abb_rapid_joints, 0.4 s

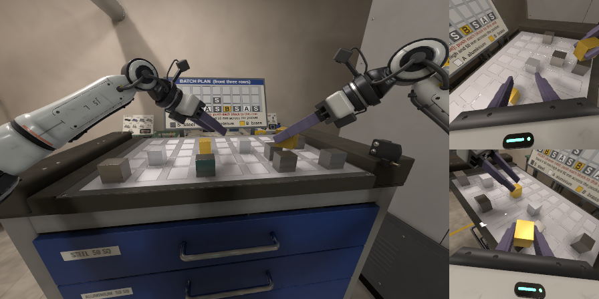R joints 94 42 -49 84 -85 83 -7, 593 -151 342, 50 61 -61, 78 -63 2, 42. L joints 104 26 -68 68 -87 65 -1, 674 47 343, 58 -58 -57, -71 -71 0, 60. Torso joints 386. Base. Head 2 19. Camera 164 2 448, 94 3 -33, 3 -100 0
T_ROB_R: MoveAbsJ [94.3,41.9,-48.5,83.5,-85.2,82.6,-7.4], vmax, fine, tool0;
T_ROB_R: g_MoveTo 42.3;
T_ROB_L: MoveAbsJ [104.3,26.5,-68.4,67.8,-87.4,65.3,-0.8], vmax, fine, tool0;
T_ROB_L: g_MoveTo 60.2;
Set_torso [386.1];
Set_base [0.0,0.0,0.0];
Set_head [1.6,19.0];

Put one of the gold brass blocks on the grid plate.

T_ROB_R: MoveAbsJ [95.1,35.3,-47.0,71.8,-77.0,88.6,-24.7], vmax, fine, tool0;
T_ROB_R: g_MoveTo 32.2;
T_ROB_L: MoveAbsJ [104.3,26.7,-68.4,68.1,-87.4,65.3,-0.7], vmax, fine, tool0;
Set_head [1.5,19.0];
